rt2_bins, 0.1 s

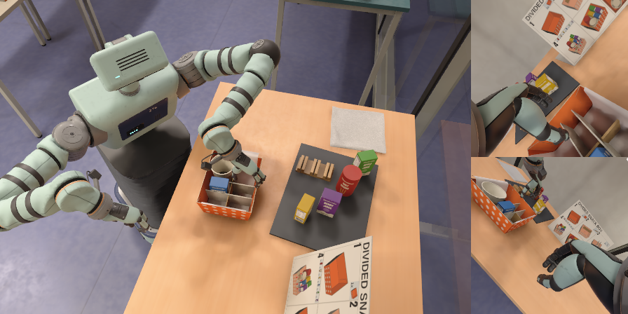R 500 -221 192, 0 0 -100, 77 64 0, 14, tips 13 26 104, 17 53 105, 4 53 105. L 559 110 135, -1 -1 -100, -85 -52 1, 56, tips 13 -5 105, 18 -73 105, 3 -73 105. Base. Camera 957 -244 1023, -45 35 -82, 64 77 -2

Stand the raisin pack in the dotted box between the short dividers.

0 128 128 128 128 128 128 210 128 128 128 128 128 128 128 128 128 143 139 127 128 129 124 122 128 119 128 128 133 128 128 131 128 128 128 128
